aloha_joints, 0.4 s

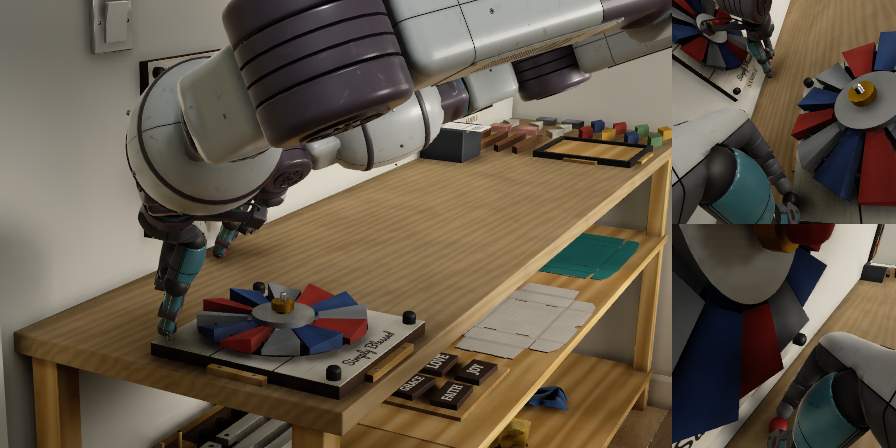R joints 87 4 -97 63 26 -80 145, 884 96 22, 43 20 -88, 48 -88 3, 6, tips 22 37 153, 24 73 155, 9 54 85. L joints 64 79 -71 107 75 -28 -20, 618 434 53, 17 13 -98, -71 71 -3, 3, tips 21 -40 153, 24 -73 155, 9 -55 86. Torso joints 510. Base. Camera -402 1255 531, 65 -72 -27, -74 -67 2
[1.111, 1.379, -1.236, 1.870, 1.305, -0.492, -0.343, 0.03, 0.021, -0.040, 0.153, 0.024, -0.073, 0.155, 0.009, -0.055, 0.086, 1.521, 0.073, -1.690, 1.094, 0.457, -1.400, 2.523, 0.05, 0.022, 0.037, 0.153, 0.024, 0.073, 0.155, 0.009, 0.054, 0.085, 0.510, 0.000, 0.000, 0.000]

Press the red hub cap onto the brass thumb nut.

[1.115, 1.374, -1.252, 1.861, 1.308, -0.482, -0.348, 0.00, 0.022, -0.043, 0.153, 0.024, -0.071, 0.154, 0.009, -0.055, 0.087, 1.517, 0.070, -1.692, 1.086, 0.458, -1.396, 2.521, 0.00, 0.022, 0.041, 0.153, 0.025, 0.070, 0.153, 0.009, 0.054, 0.086, 0.511, 0.000, 0.000, 0.000]
